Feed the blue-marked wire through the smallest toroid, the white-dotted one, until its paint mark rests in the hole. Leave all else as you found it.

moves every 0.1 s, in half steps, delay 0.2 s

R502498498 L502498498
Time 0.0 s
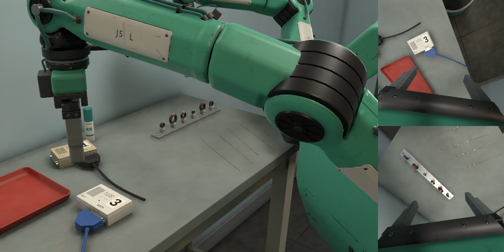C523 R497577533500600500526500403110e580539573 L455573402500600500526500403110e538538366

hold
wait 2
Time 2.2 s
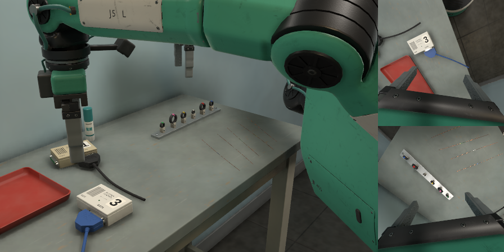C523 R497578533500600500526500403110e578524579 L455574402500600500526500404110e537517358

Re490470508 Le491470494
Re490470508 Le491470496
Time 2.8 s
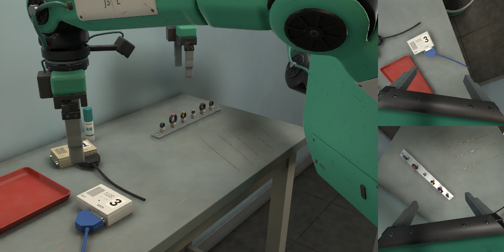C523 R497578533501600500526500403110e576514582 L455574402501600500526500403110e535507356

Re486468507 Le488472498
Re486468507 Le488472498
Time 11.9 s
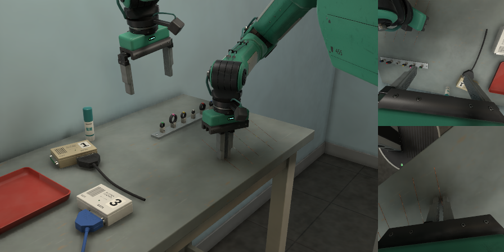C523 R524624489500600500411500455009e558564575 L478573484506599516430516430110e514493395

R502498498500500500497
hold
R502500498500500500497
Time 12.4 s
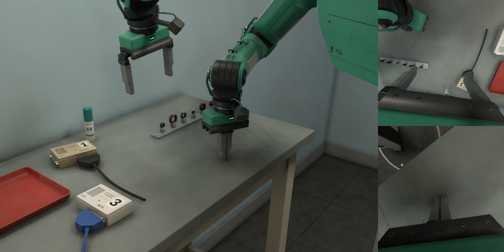C523 R524624489500600500411500455000e558564575 L478573484506599516430516430110e514493395

hold
R502484502
R504470509
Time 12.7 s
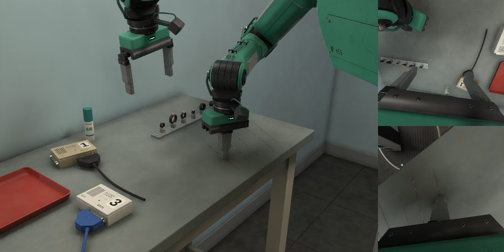C523 R524624489500600500411500455000e558564575 L478573484506599516430516430110e514493395

R510462533500492500500
R517466559502482500500
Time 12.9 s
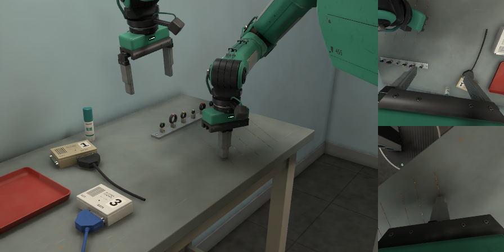C523 R524621490500600500411500455000e557563576 L478573484506599516430516430110e514493395

R521478580502476500500
R522492590500472500500
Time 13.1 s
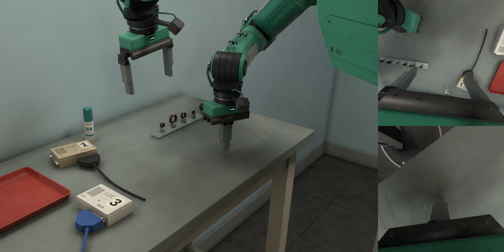C523 R525617496500600500413500450000e558553582 L478573484506599516430516430110e514493395

R524498595500470500500
R522498592500472500500
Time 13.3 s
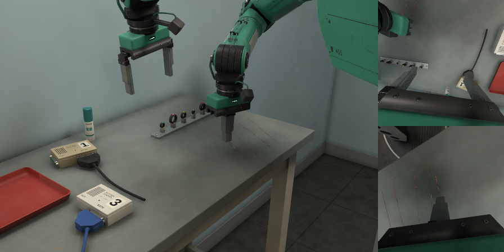C523 R527616506500600500419500442000e557537590 L478573484506599516430516430110e514493395

R521498586500474500500
R519496579500476500500
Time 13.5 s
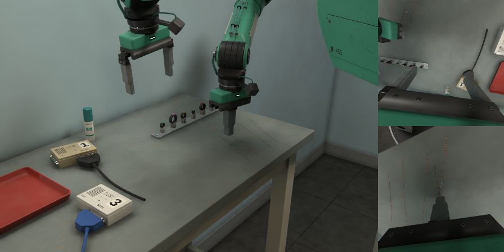C523 R530617515500600500425500433000e554518593 L478573484506599516430516430110e514493395

R516498560500480500500
R512498539500488500500
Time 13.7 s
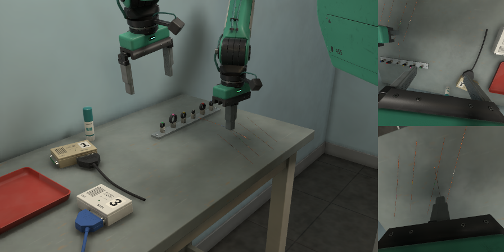C523 R531616524499600500432500427000e548501592 L478573484506599516430516430110e514493395

R508498520500494500500
hold
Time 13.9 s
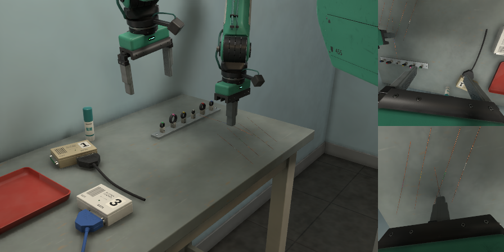C523 R532616529499600500436500423000e545494591 L478573484506599516430516430110e514493395

hold
hold
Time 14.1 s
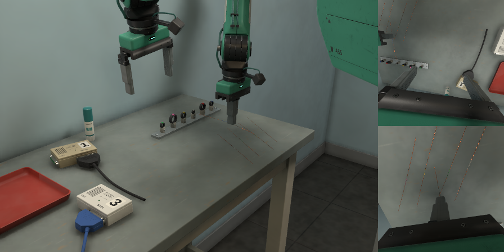C523 R532616530499600500437499423000e545492590 L478573484506599516430516430110e514493395

R498496502
R493496507
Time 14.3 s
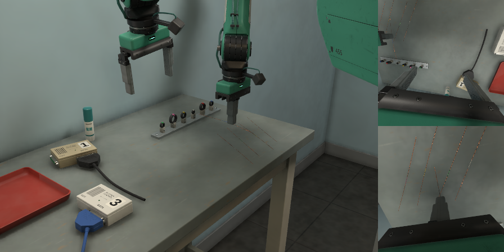C523 R532616530499600500436500423000e545492590 L478573484506599516430516430110e514493395

R488496510
R487498512
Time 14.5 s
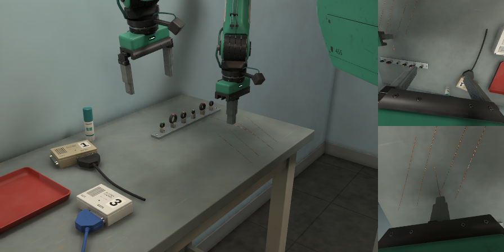C523 R531616530499600500436500423000e545491590 L478573484506599516430516430110e514493395

R487498512
R485498513
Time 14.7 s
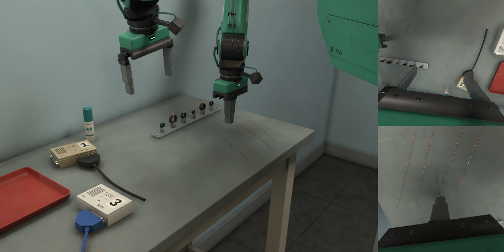C523 R530616532499600500436500423000e544490590 L478573484506599516430516430110e514493395

R478498518
R473500523
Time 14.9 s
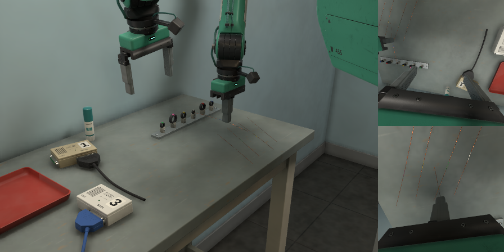C523 R528616533500600500436500423000e544489589 L478573484506599516430516430110e514493395

R463500531
R456500538
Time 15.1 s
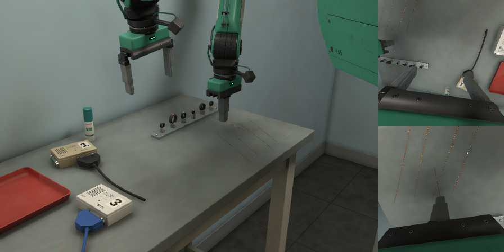C523 R525616536499600500436500423000e543487589 L478573484506599516430516430110e514493395

R451500541
R453500539
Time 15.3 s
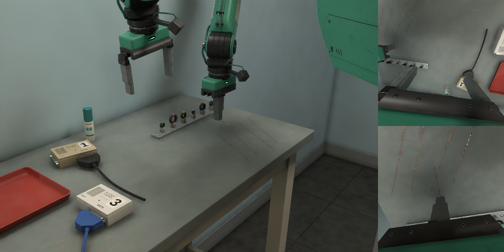C523 R520616540500600500436500423000e542485588 L478573484506599516430516430110e514493395

R461500533
R470500527502500500500
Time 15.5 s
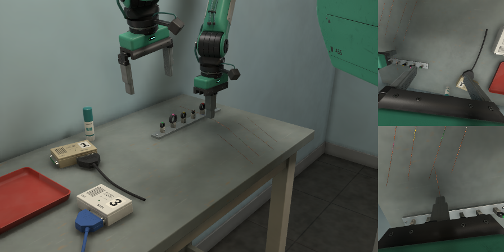C523 R515617544500600500436499423000e541483587 L478573484506599516430516430110e514493395

R482500517
R490500508
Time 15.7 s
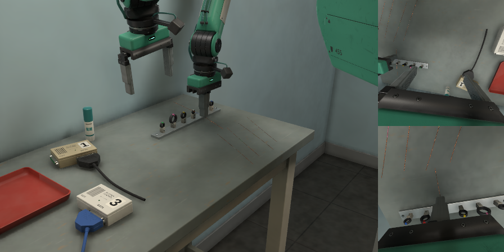C523 R511617547500600500436500423000e540483586 L478573484506599516430516430110e514493395

R497498504
R502498500
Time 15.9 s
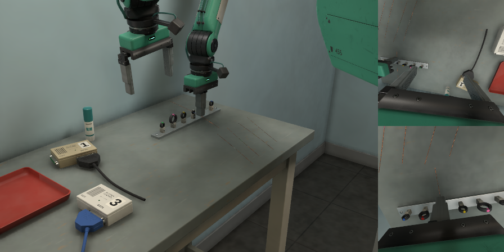C523 R509617548500600500436500423000e540483586 L478573484506599516430516430110e514493395

hold
hold
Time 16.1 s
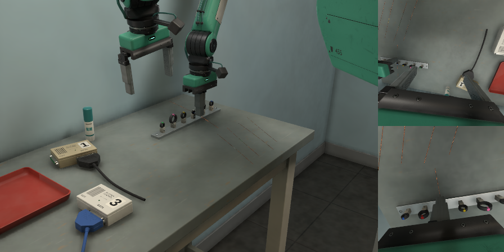C523 R509617548500600500436500423000e540483586 L478573484506599516430516430110e514493395

hold
R502498498500500500510
R502498498500500500508
hold
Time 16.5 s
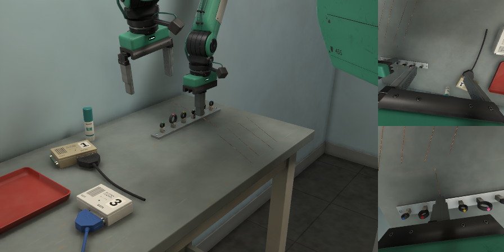C523 R509617548500600500436500423000e540483586 L478573484506599516430516430110e514493395

hold
R502496498
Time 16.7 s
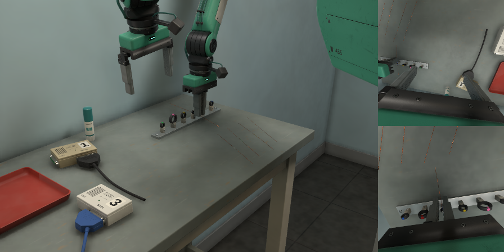C523 R509617548500600500436500423006e540483586 L478573484506599516430516430110e514493395

R502484498
R505468497500500500539
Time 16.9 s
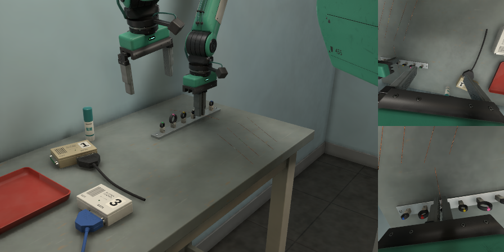C523 R509617548500600500436500423006e540483586 L478573484506599516430516430110e514493395

R509450494
R514436491
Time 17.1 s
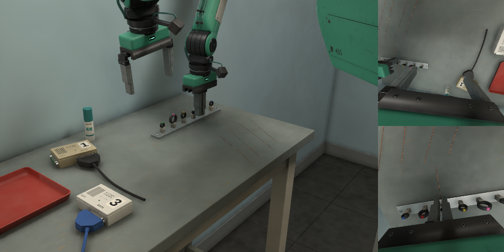C523 R509615548500600500436500423010e539479585 L478573484506599516430516430110e514493395

R519430486
R524436482
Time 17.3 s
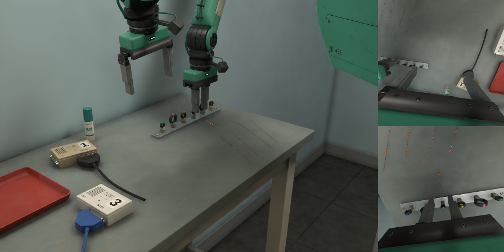C523 R510610548500600500436500423045e539471582 L478573484506599516430516430110e514493395

R522452484
R515470489
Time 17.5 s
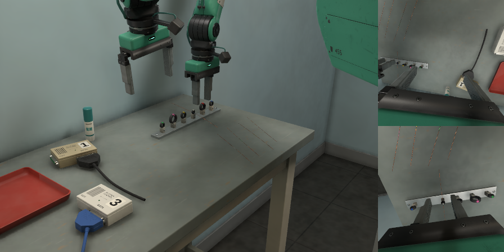C523 R512602546500600500436500423045e540463579 L478573484506599516430516430110e514493395

R509486494
hold
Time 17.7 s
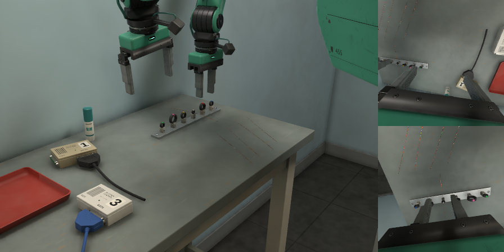C523 R514598545500600500437500423045e540459577 L478573484506599516430516430110e514493395

hold
R502498498
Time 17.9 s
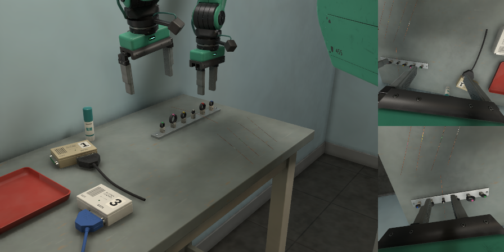C523 R514597544500600500436500423045e541459577 L478573484506599516430516430110e514493395

hold
hold
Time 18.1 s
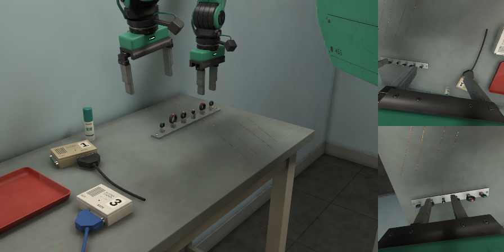C523 R514597544500600500436500423045e540459577 L478573484506599516430516430110e514493395

hold
hold
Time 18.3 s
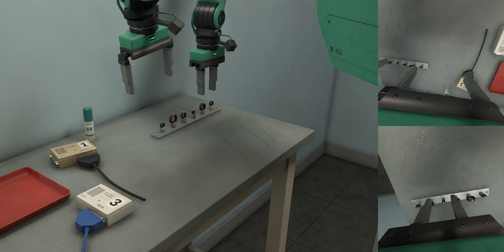C523 R514597544500600500436500423045e540459577 L478573484506599516430516430110e514493395

hold
hold
